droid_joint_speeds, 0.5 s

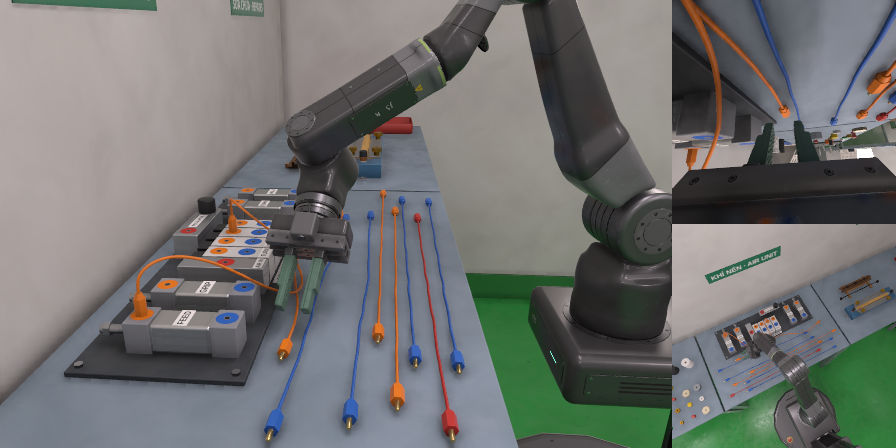R joints -10 38 82 60 56 76, 572 224 850, 13 75 -64, -98 17 0, 24. Torso joints 320. Base. Camera 457 857 1194, 9 -93 -34, -100 -9 -1

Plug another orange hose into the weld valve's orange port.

[-0.12, 0.13, -0.05, 0.07, -0.11, -0.03, 0.78, 0.000, 0.000, 0.000, 0.000]
